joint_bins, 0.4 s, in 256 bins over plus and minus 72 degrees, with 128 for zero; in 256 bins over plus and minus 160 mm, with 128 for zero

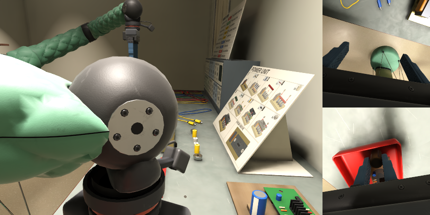R joints 106 65 -107 90 -83 87 -45, 803 -545 853, 0 0 -100, 94 -35 0, 24. L joints 132 56 -111 110 116 -96 51, 671 307 1092, 0 1 -100, 0 -100 -1, 110. Torso joints 473. Camera 841 -711 1107, -4 97 -24, 100 4 1

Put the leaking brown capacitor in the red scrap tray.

128 128 128 128 128 128 129 83 128 128 128 128 128 128 128 254 128
